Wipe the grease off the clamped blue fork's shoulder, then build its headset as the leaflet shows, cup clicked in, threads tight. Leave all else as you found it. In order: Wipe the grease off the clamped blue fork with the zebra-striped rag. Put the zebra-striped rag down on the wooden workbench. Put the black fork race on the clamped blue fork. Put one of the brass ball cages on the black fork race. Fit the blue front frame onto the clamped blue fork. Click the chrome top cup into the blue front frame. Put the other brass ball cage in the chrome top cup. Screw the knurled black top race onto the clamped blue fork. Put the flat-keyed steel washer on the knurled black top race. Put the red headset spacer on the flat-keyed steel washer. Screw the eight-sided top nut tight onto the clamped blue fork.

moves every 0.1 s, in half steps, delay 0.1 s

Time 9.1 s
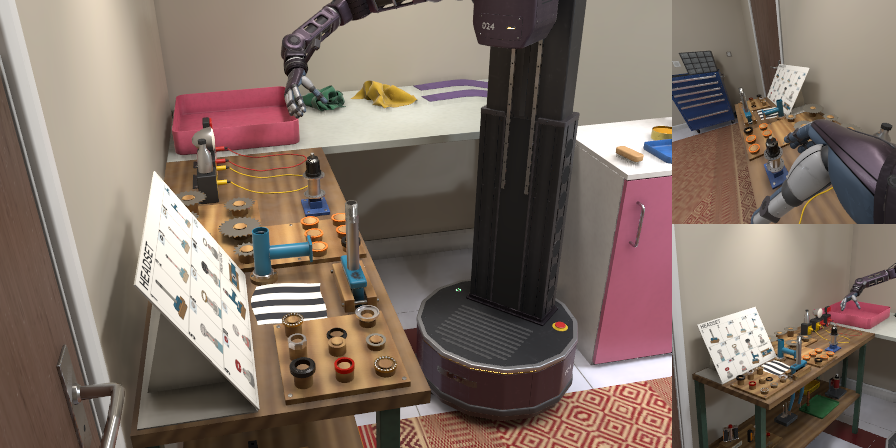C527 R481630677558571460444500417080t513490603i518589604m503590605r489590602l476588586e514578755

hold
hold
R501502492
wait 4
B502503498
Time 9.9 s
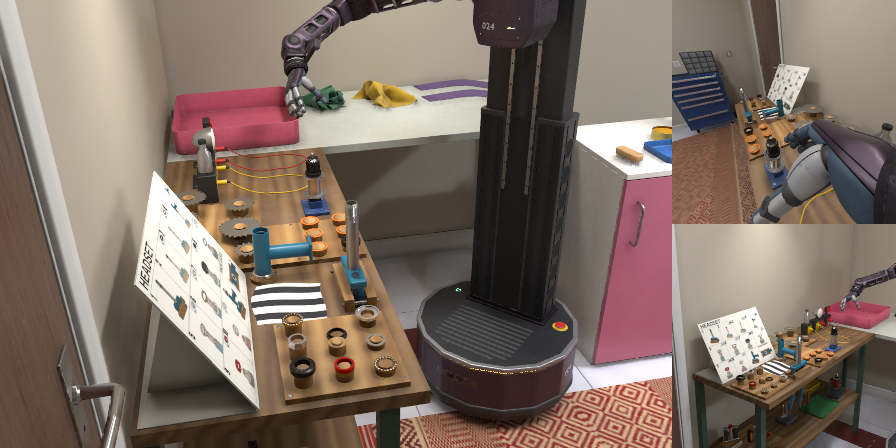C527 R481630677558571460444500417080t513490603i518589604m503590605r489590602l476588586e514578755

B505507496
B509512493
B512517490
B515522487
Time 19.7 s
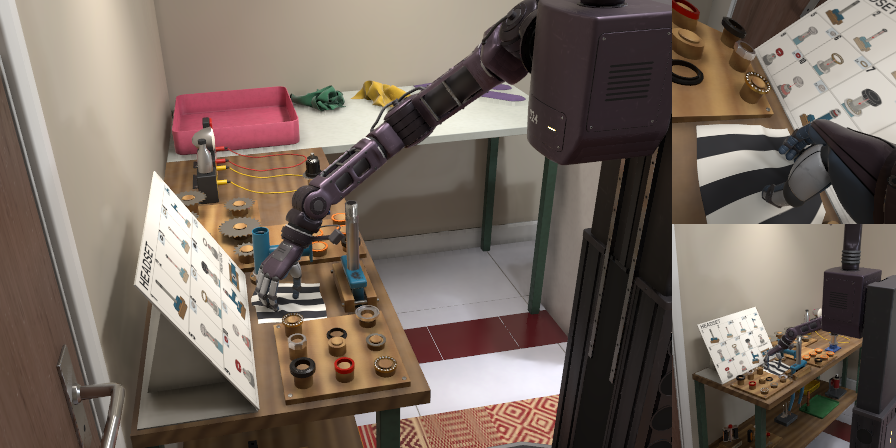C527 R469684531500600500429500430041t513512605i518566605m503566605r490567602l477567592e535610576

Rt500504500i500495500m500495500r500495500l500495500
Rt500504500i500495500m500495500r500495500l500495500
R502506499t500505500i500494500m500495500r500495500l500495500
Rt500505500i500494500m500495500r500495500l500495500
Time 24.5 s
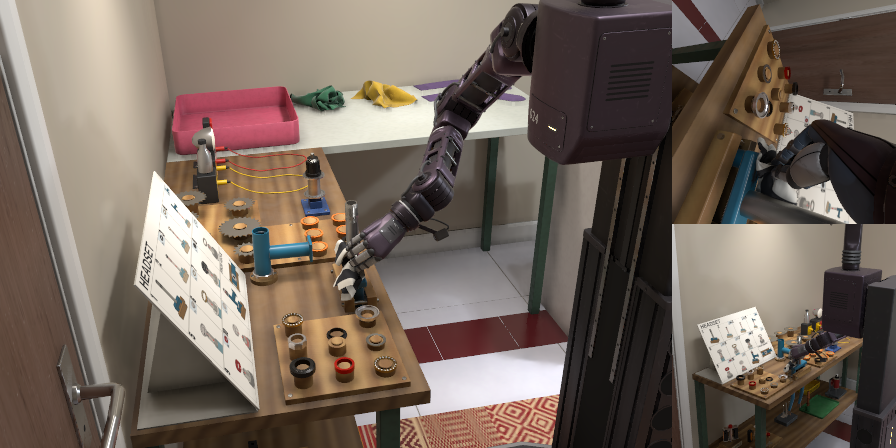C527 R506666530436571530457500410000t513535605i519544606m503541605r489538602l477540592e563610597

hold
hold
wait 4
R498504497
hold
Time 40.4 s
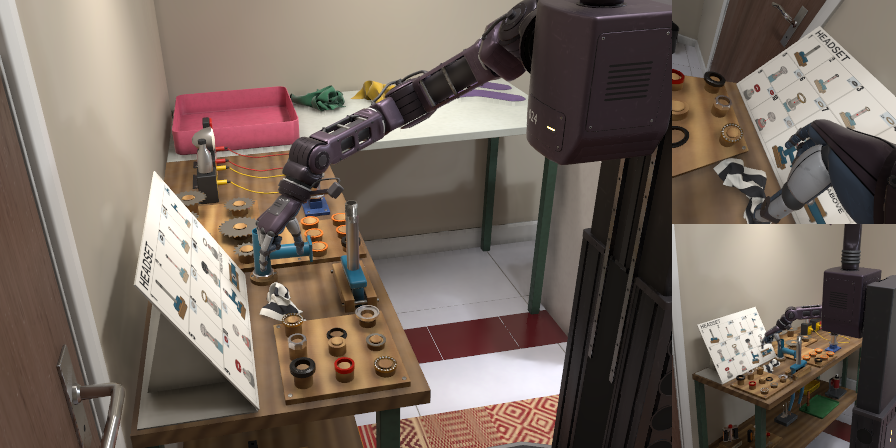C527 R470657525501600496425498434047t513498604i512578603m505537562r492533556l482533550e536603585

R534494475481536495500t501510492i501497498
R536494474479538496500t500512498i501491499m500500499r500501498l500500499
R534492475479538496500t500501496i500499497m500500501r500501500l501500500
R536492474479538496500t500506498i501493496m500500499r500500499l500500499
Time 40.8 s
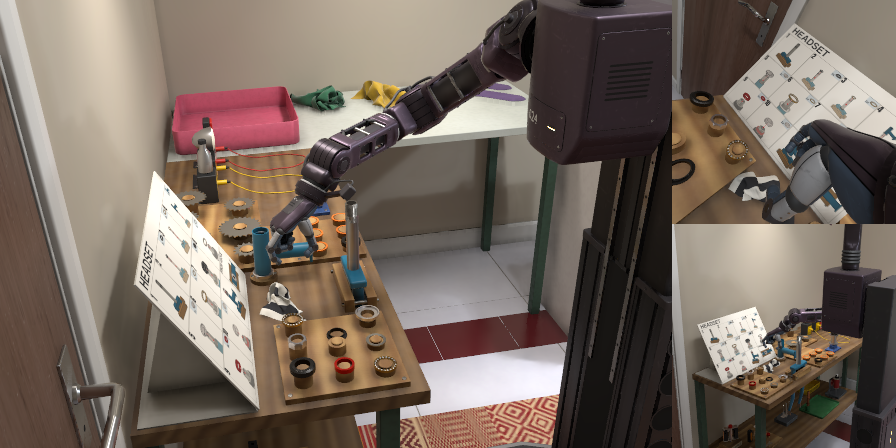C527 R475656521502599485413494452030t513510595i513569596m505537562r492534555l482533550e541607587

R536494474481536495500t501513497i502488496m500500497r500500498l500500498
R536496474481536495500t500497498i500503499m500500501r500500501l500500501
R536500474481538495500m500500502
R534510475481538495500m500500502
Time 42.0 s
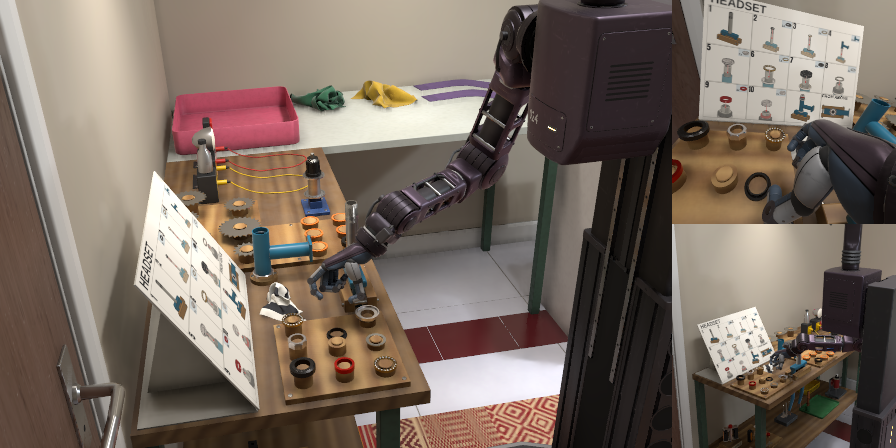C527 R494671507487586451403500525031t513509591i513569591m505537562r492534556l482533550e571631571

R511526491494512499500
hold
R500504497
hold
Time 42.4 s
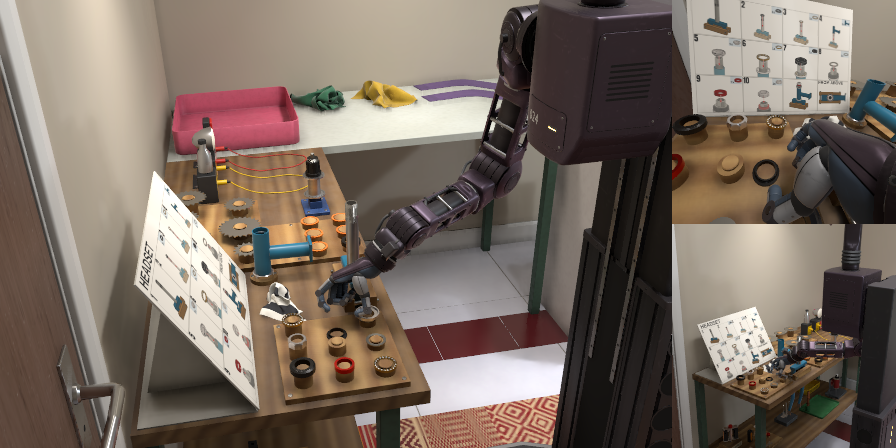C527 R497677505483584448406502534031t513509591i513569591m505537562r492534556l482533550e577634565

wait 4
R497502500
hold
hold
hold
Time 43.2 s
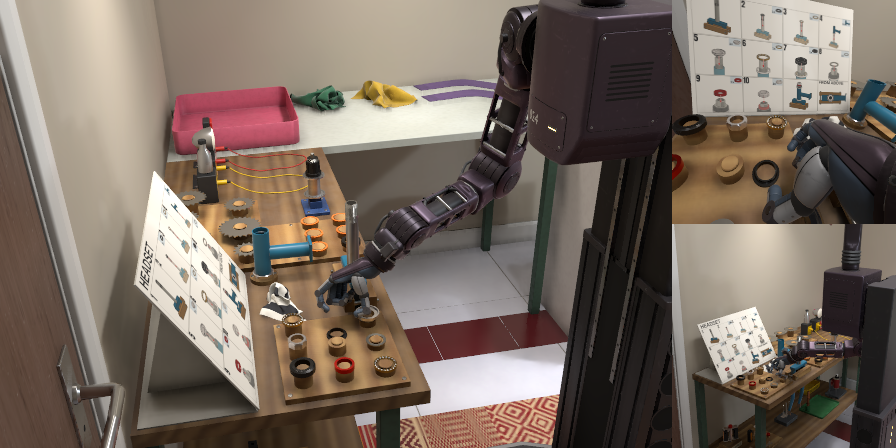C527 R497677505483584448406502534031t513509591i513569591m505537562r492534556l482533550e577634565

R494514487
R488526476
R486532470
R489530473
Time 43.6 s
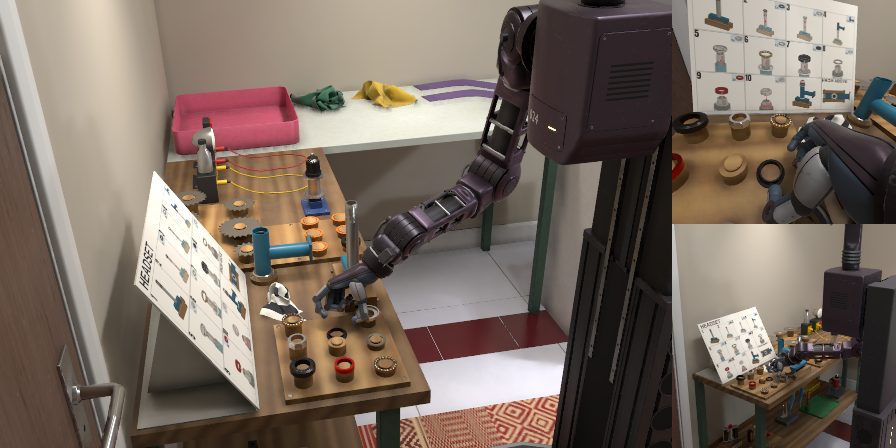C527 R495680502483584448406502534031t513509591i513569591m505537562r492534556l482533550e576635562

R493520482
hold
hold
hold
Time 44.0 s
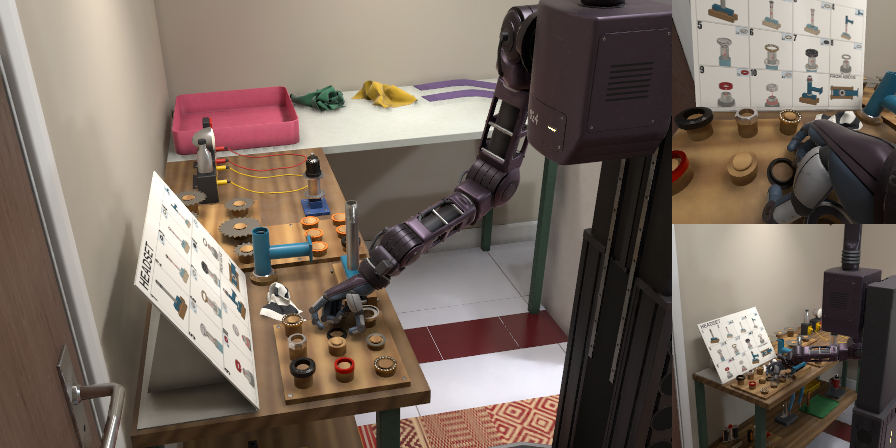C527 R494683500483584448406502534031t513509591i513569591m505537562r492534556l482533550e575636558

R502504499
R502508499
R500512500
R499512498
R499512498
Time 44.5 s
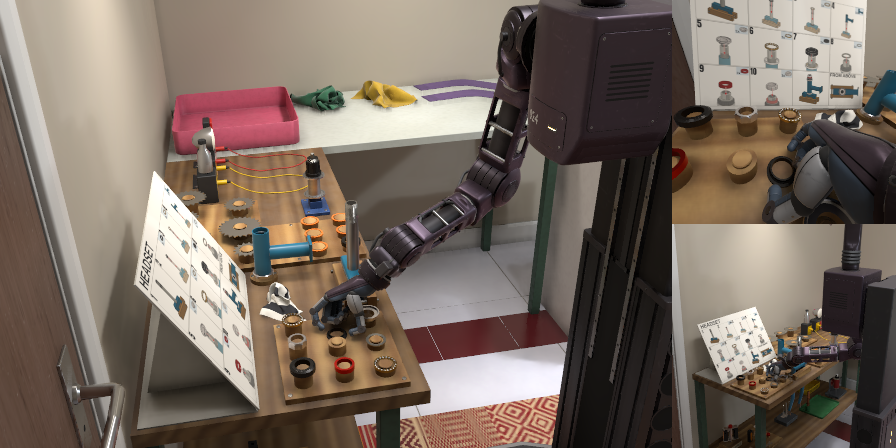C527 R494683500483584448406502534031t513509591i513569591m505537562r492534556l482533550e575636558

R500512497
R500502497
hold
Ri499501500
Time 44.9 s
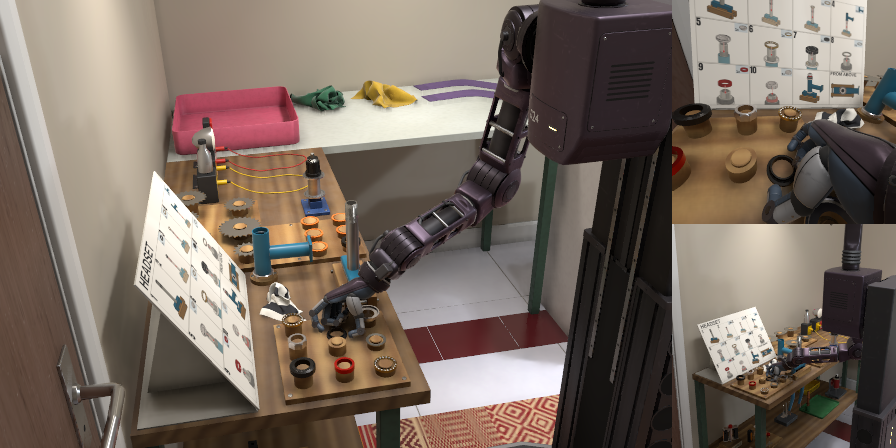C527 R494684500482584448406501534031t513509591i513569591m505537562r492534556l482533550e575636557

Ri499501500
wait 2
Rt500502500i500498501
Rt501512500i501488501
hold
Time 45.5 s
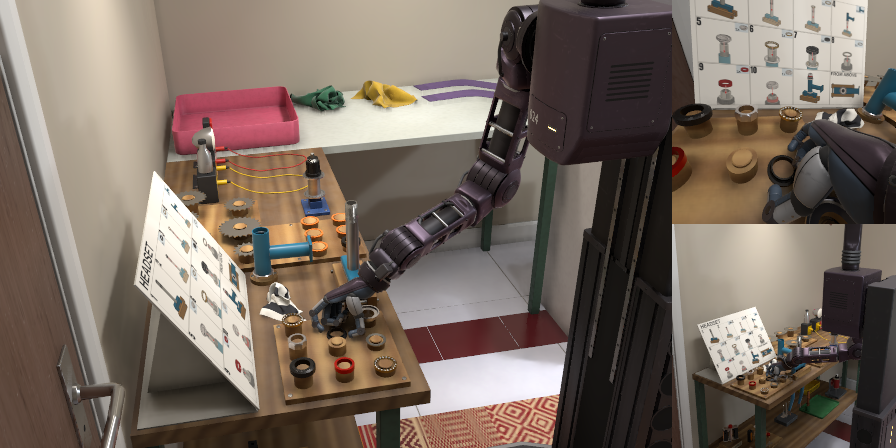C527 R494684499483584448406501534030t513510591i513569591m505537562r492534556l482533550e575636557

R502504499t500506500i500498500
Rt500502499i500499499m500500499r500500498l500500499
Rt500503498i501497498m500500497l500500498
Rr500500497l501500498
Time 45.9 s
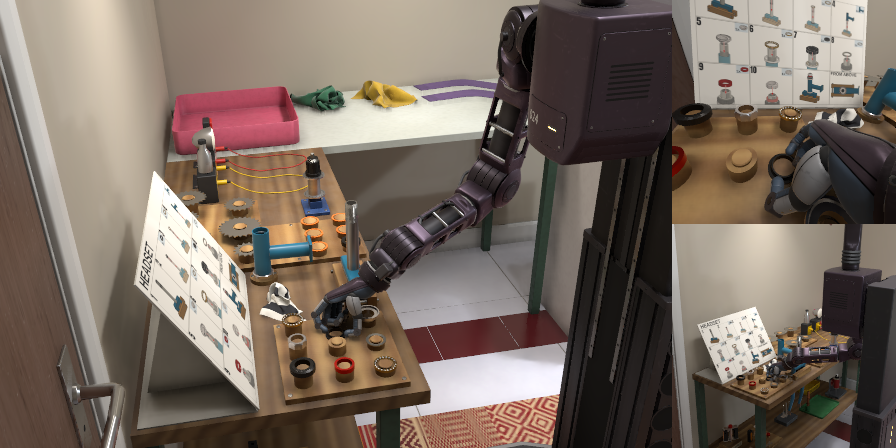C527 R494684500483584448406502534020t514518591i514563592m505537562r492534555l482533550e575636558

Rt500505498i501494498m500500497l501500498
Rt500505499m500500497r500500498l501500498
R500504497r500500498l500500498
Rm500500497r500500498l500500498
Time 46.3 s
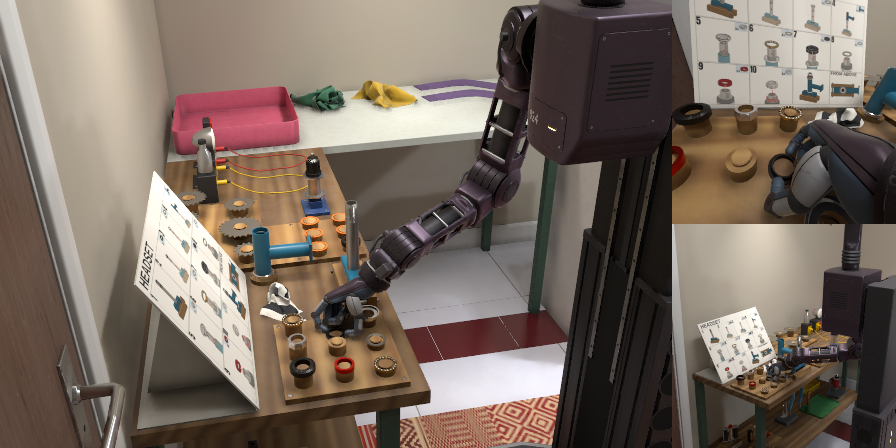C527 R494684500483584448406502534020t514517590i514562591m505537558r492534552l483533547e575636558

Rr500500498l500500498
R500504500
Ri500496499m500500498r500500498l500500498
R500506500t500504499l500501499
Rt500505499r500501499
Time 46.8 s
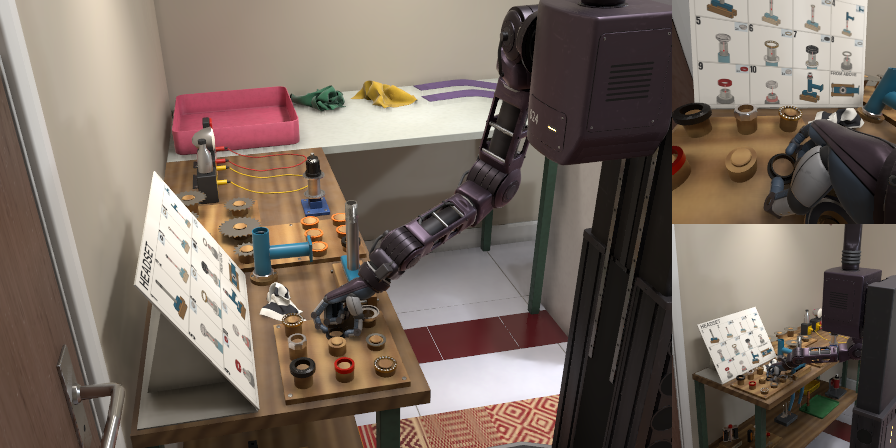C527 R494685500483584448406502534020t514517591i514562591m505537555r492534550l482533545e575636557

R500504497
Ri501495499m500501499r499501499l500501499
hold
Rt500506498r500501499
Rr500501499
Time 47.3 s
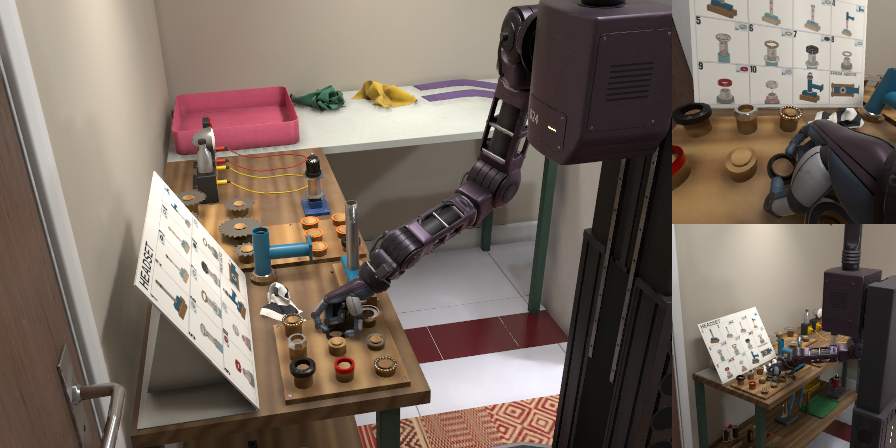C527 R494685500483584448406501534020t514517591i514562591m505538554r492535549l482534544e575636557

hold
hold
R502484499
R501460502
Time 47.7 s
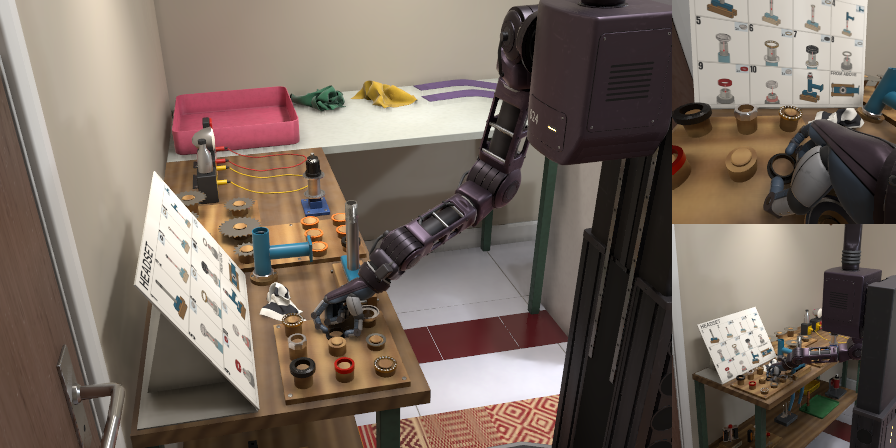C527 R494685500483584448406502534020t514517590i514562591m505538553r492536548l482535543e575636557

R502432512t499505499i500496499
R505416522t499503500i500497500m500500501
R509402537m500499502r500500501l500500501e495482555
R512396544m500499503r500499502l500499502e493478562
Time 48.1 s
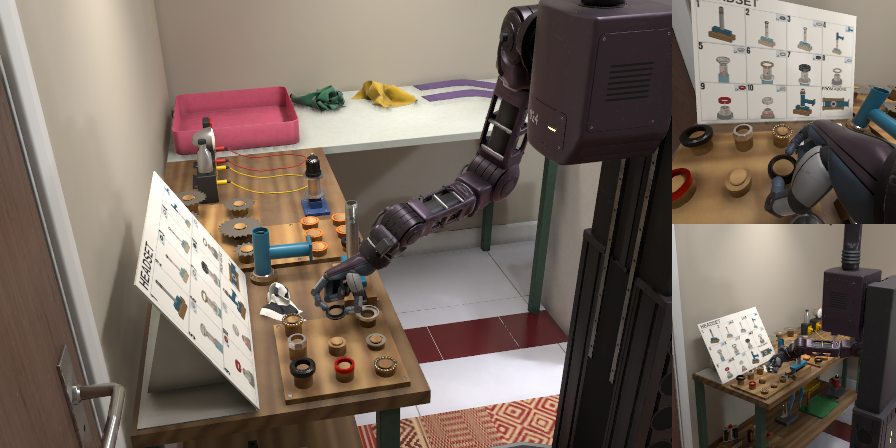C527 R495673502483584448406502534020t513518591i514562591m505538553r492536548l482535543e575635562

R513392548500500500500t501503499e489474563
R511390550i501496499m500500501r500500501e485474558
R511392550t501504498m500500499r500501500e479470557
R512394554t500505498i500495498r500501499l500501499e479466560
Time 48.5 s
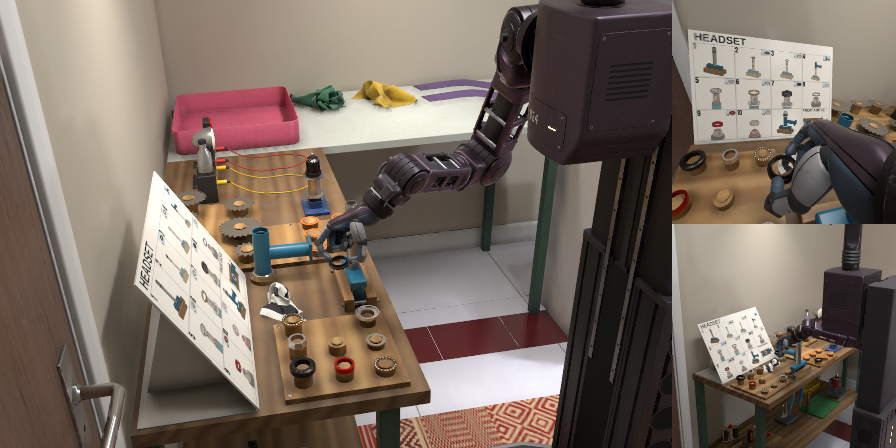C527 R497653511482584448406502534019t514518591i514562592m505537556r492535550l482534545e574630573

R515412570i500495498m500500498r500501498e492454573
R519432587501502502500t500505499l501501498e514440588
R523462599m500501498e540428598
R525486598e557424590
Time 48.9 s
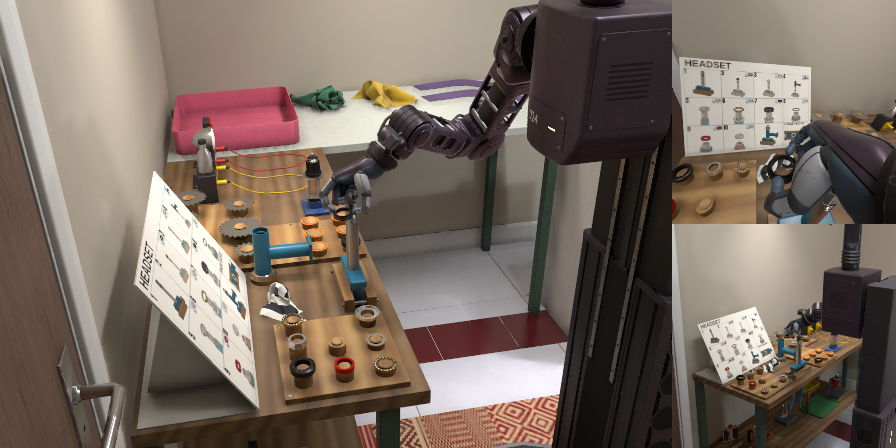C527 R500634527482584449406501535019t514518590i514562592m505537554r492536548l482535544e572622587

R519508575t500504499i501496499
R511520545t500502499i500497499m500500501l500500501
R504520517t500503499m500499502r500499501
R501512504t500502499i500498499m500499503r500499502l500499502
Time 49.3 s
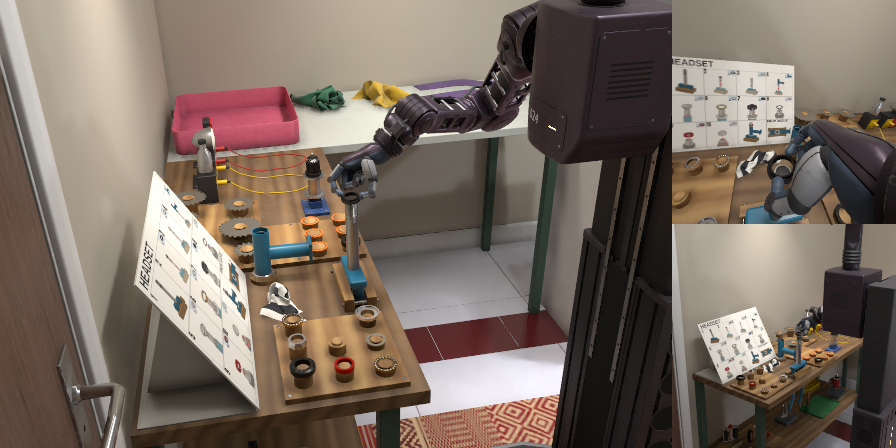C527 R503635540482584449406501535020t514517590i514562592m505538553r492536548l482535544e582611600

hold
Rm500500502r500500502
Rt500503500i500497499l500500501
hold
hold
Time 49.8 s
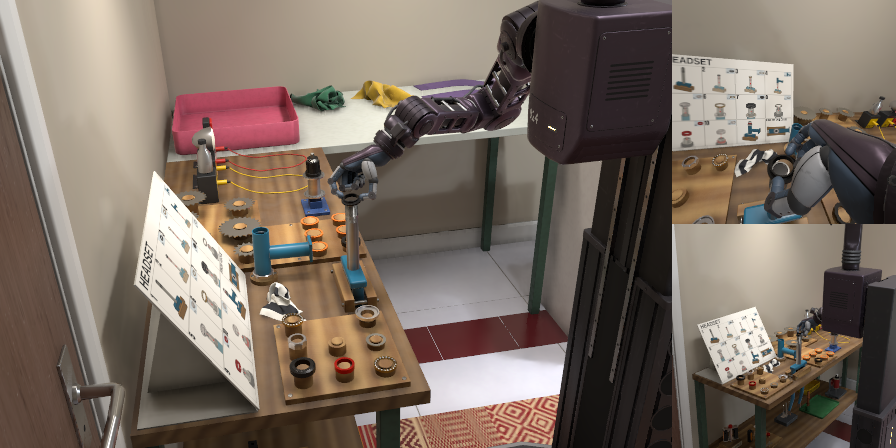C527 R503635541481584449406501535019t514517590i514562592m505537557r492535550l482534545e583611600

R499504496
R498506494
R498510494
R498512497
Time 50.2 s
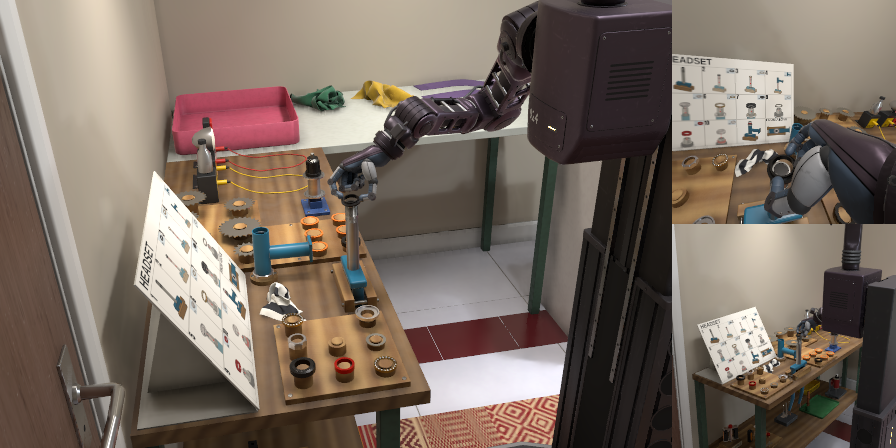C527 R503636541481584449406501535019t514518591i514562592m505537557r492535551l482534546e583611600

R499512498
R500512497
R500514497
R500516497
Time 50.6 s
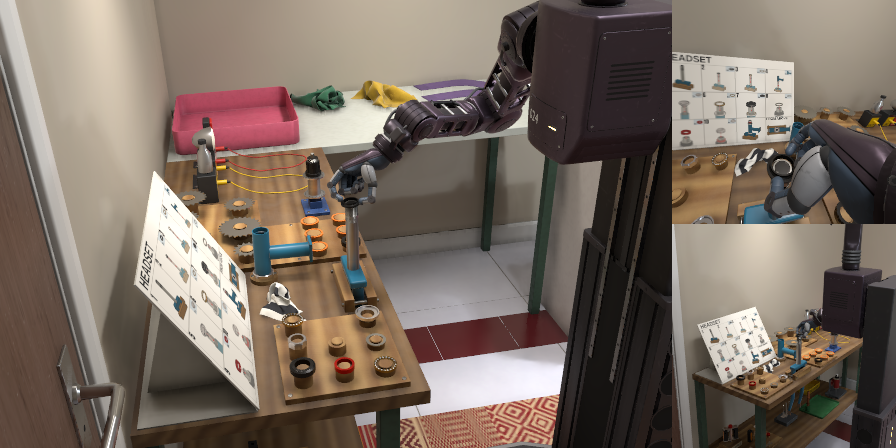C527 R503637540481584449406501535019t514517591i514562591m505537557r492535551l482534546e584612599

R499502498
hold
hold
Rt500504499
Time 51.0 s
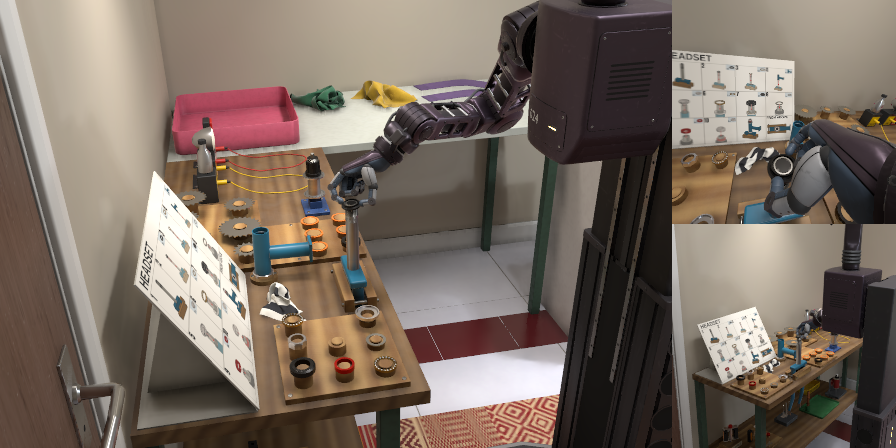C527 R503638540481584449406501535019t514517591i514562591m505537557r492535551l482534546e584612599

hold
hold
R499506498r500500499
R499524498
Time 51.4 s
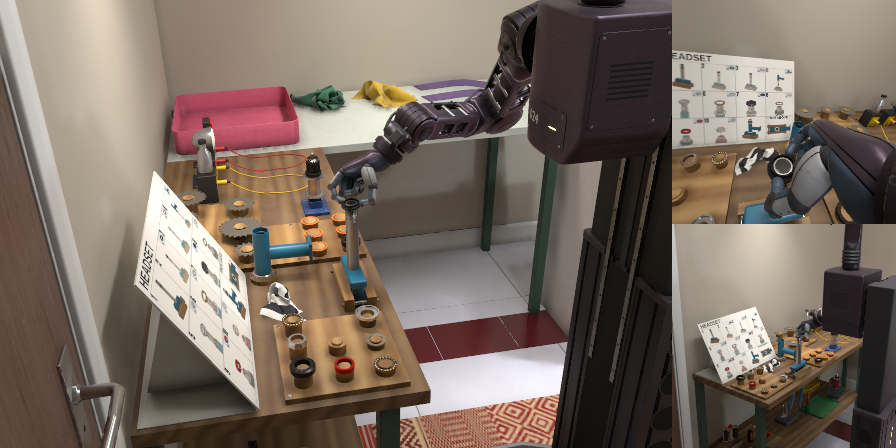C527 R503638540481584449406501535019t514517591i514562591m505537557r492535551l482534546e584612599

R499548498m500500499
R499568498l500500499
R501582494t500503499i500497499
R501584492t500503499i500497499m501500500r500500499
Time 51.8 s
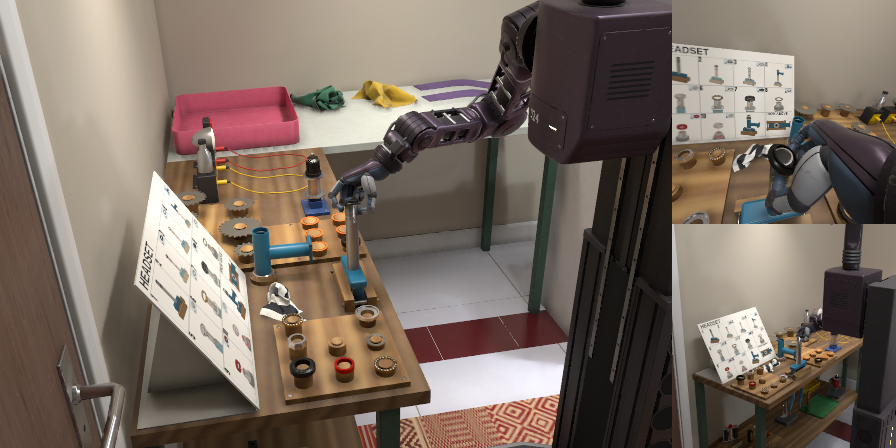C527 R503645541481584449406500535016t514520590i514560591m505537555r492535550l482534546e586614597

R498568494t500503499i500497499m500500499l500500499
R499540498t500504500i500497500m500500498r500501498l500501498
Rt500502500
Rt500503500l501500500
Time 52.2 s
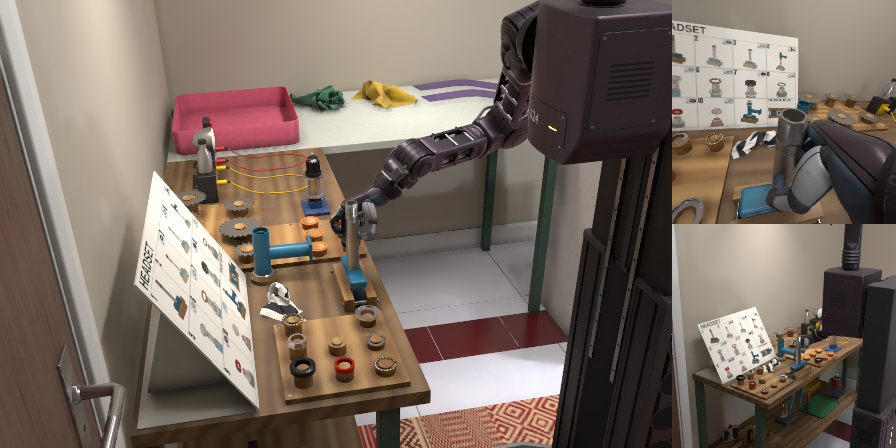C527 R503657540481584449406500535012t514522590i514557590m505537554r492535549l481534544e589618593

R499502498m500500501
Rt500504499i500498500
Rm500501500
Rt501505498i501496499l500501499
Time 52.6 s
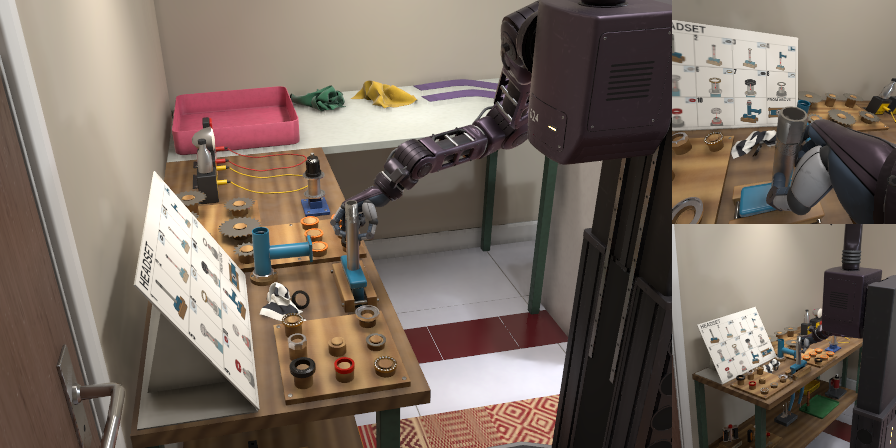C527 R503657540481584449406501535012t514522590i514556590m505537554r492536548l482534544e589618593

Rt500504499m500500499
Rt500502500i500499500
Rt500499500i500501500m500499501l500499501
Rt499497500i499503500m500500501
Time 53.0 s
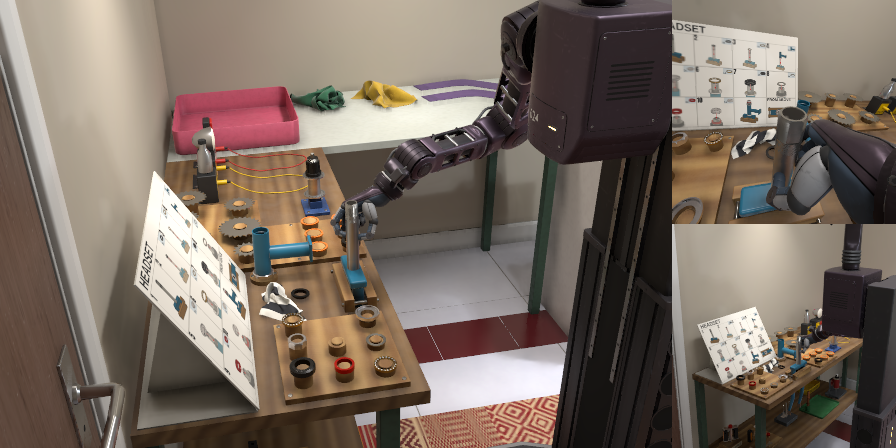C527 R503657540481584449406501535012t514522590i515556591m505538553r492536548l482535543e589618593

Rt499495500i499505500
Rt498490501i498511500m500500502r500499502l500500501
Rt498489500i498510500m500499505r500499504l500500503
Rt499492500i499507500m500500505l500499503
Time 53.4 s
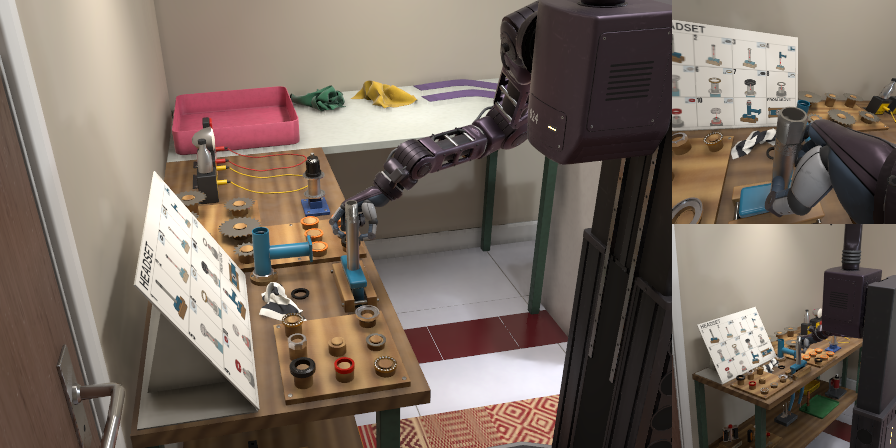C527 R503657540481584449406501535020t513517591i514562591m505537555r492536548l482534544e589618593

Rm500500505r500500503
Ri500501500m500500505l500500501
Ri500502501r500500502l500500501
R502492506t502497503i500504504m500500504l500500501
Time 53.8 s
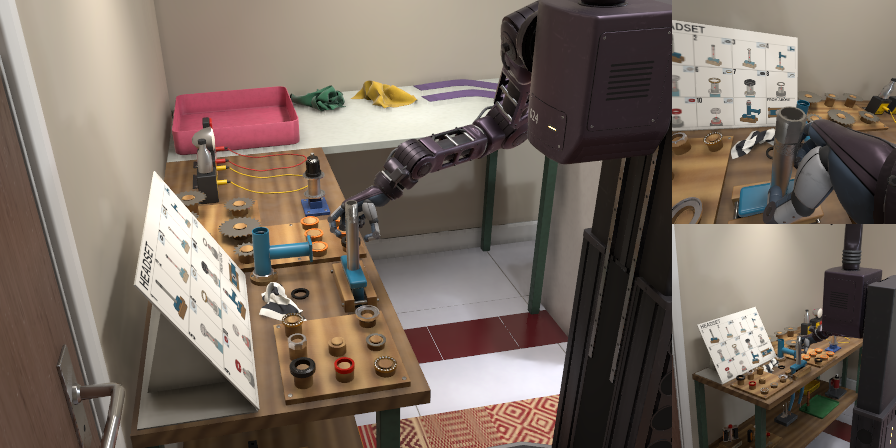C527 R503657541481584449406501535031t512509591i513569591m505537560r492535552l482533547e589618593

R509478521r500499503l501499503
R513466536
R516464539t499499501m500500499r500499501
R511474527r500499500
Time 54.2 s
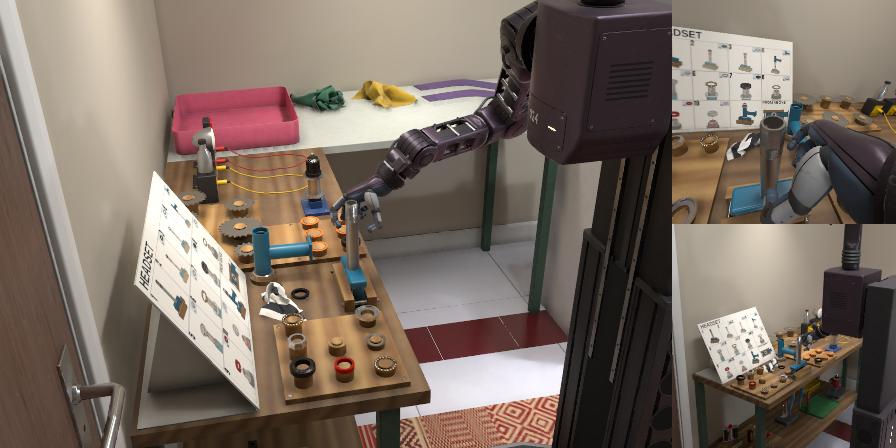C527 R505652545481584449406501535036t514506594i513573595m505537564r492534555l482533550e591614597

R506488511
R500498500
hold
hold
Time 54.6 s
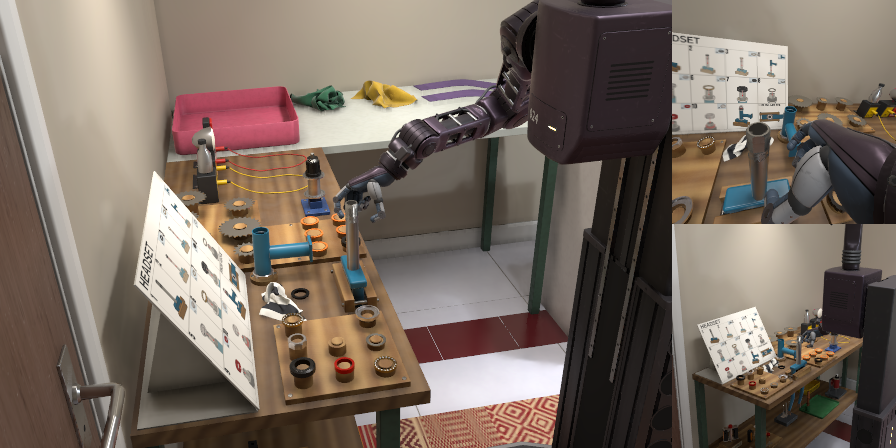C527 R506649548481584449406501535036t513506594i513573595m505536563r492533555l482533550e592610600

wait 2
Rt500499503i499502504
Rt501494508i499508508
Rt501488509i500513508
Rt501487506i501509505
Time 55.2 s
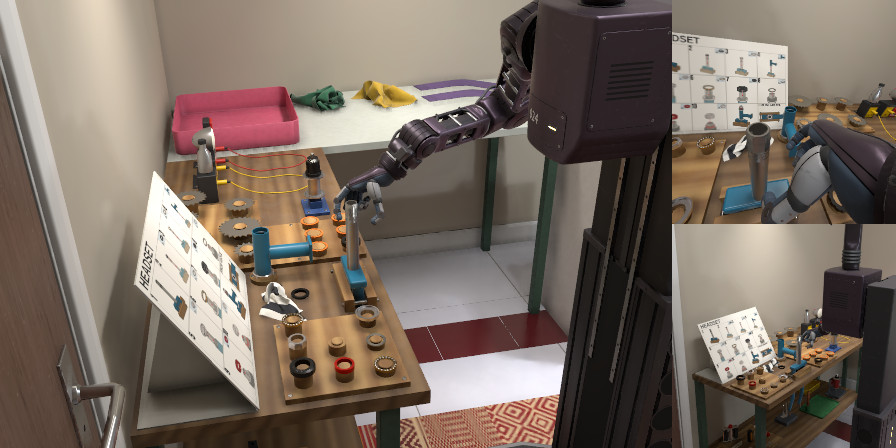C527 R506650548481584449406501535043t513502600i512579601m505536563r492533555l482533550e592610600

Rt500491502i501507501
Rt499495500
hold
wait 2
R491500505509498498500t500506501i500489502
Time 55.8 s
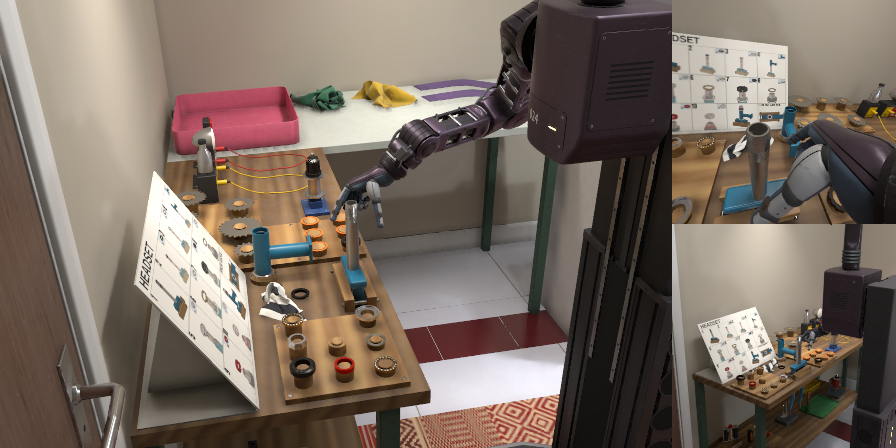C527 R506650548481584449406501535060t513490603i513589604m505536563r492533555l482533550e592610600

R479500512517498496500t500511501i500483502
R468500521525496493500t500515501i500484501
R460502524531496491500t500512500i500490500
R457500524537496488500t500506500i500496500
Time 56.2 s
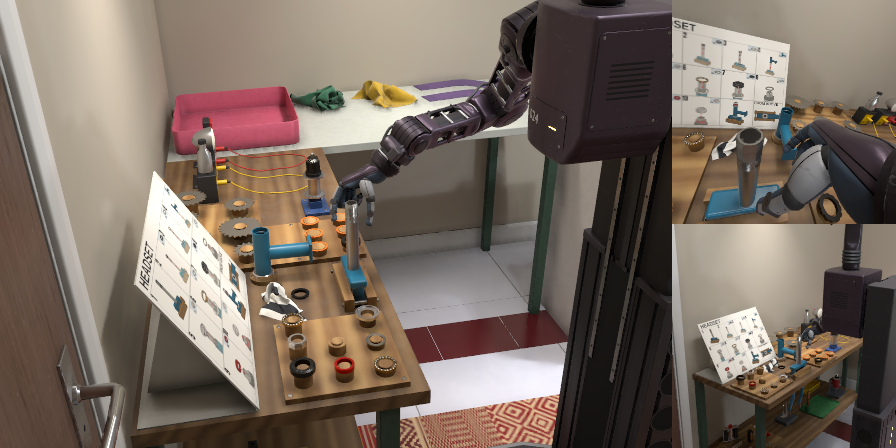C527 R502650551485590458406499533039t513502605i513572605m505536563r492533555l482533550e587609601

R459500520540496489500t500505500i500498500
R462498513541496490500t500509500i500491500m500500499l500500499
R465500505538496490500t500503500i500499500l500501500
R467500493538494490500t500510499i501490499m500500499l500500499e429506478
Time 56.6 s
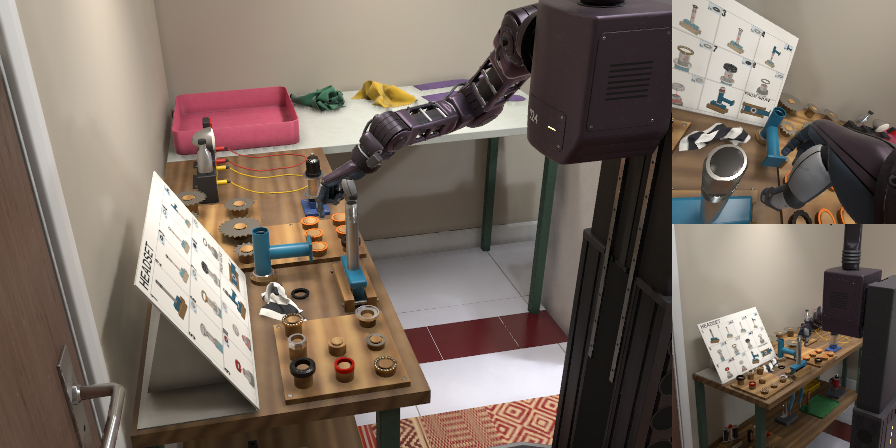C527 R495650555491597479405498531030t513509605i513568606m505536562r492533555l482533550e574609601

R468500482535494490500t500498500i500504500m500500501l500500501e408476491
R472498471529492492500m500500501e389432509
R480500485523496494500e388398523
R489504493518498493500e400392516
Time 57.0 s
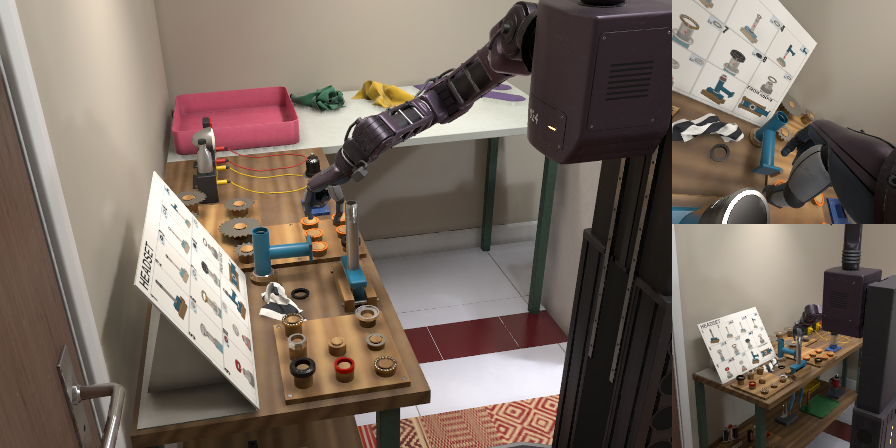C527 R489649553497600502404497526027t513512605i513567606m505536563r492533555l482533550e557606599

R493506501516500495500e410396503
R493504495516498495500l500500499e412404483
R492502496521498494500e411404469
R489502496522498493500e415414455
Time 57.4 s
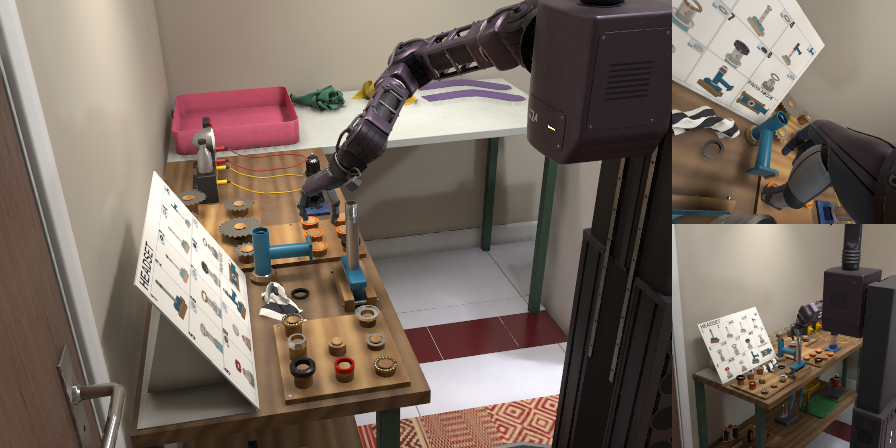C527 R487650553500599514403496525030t513510605i513569606m505536563r492533555l482533550e539586599

R486500496522498493500e423420449
R483504491527498492500e421430427
R479508486534496491500e420438406
R475520479540496489500e421458382
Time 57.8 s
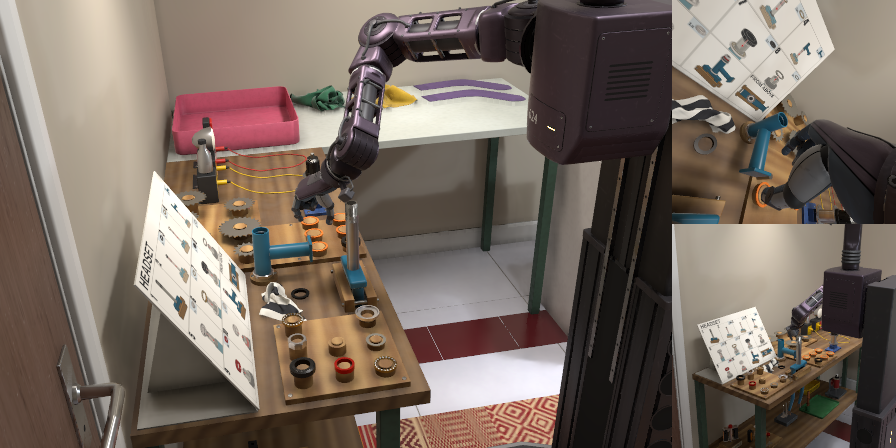C527 R484650552505595531403497523030t513510605i513569606m505536563r492533555l482533550e523571589

R476536470541496490500e432482370
R480556459541496490500e446518359
R485572453540494489500e464546355
R490584446537494488500e483572360
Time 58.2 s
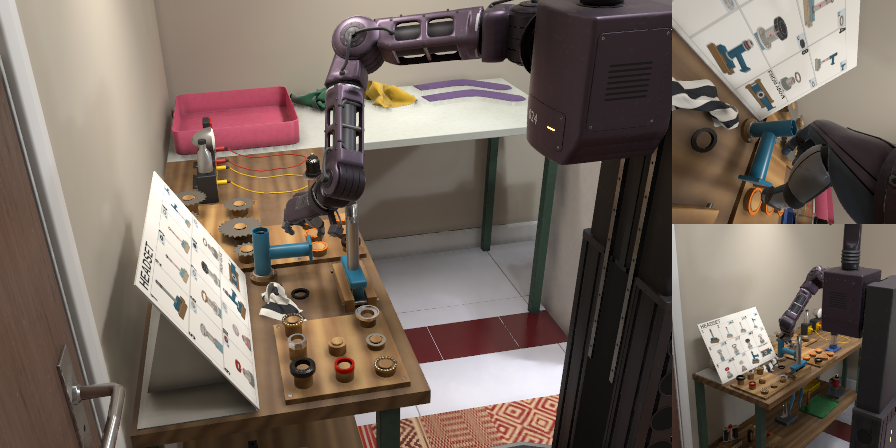C527 R479658547509583555402498520030t513510605i513569606m505536563r492533555l482533550e510568564

R492588445535496490500e505590371
R495578453528496493500e517588397
R497560464522496495500
R498536478513498497500
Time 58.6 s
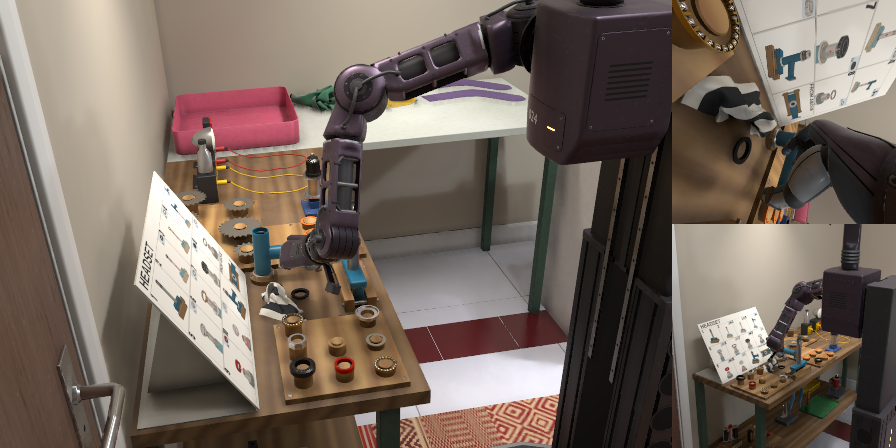C527 R478672539513569572401500517030t513510605i513569606m505536563r492533555l482533550e510583539

hold
hold
hold
hold
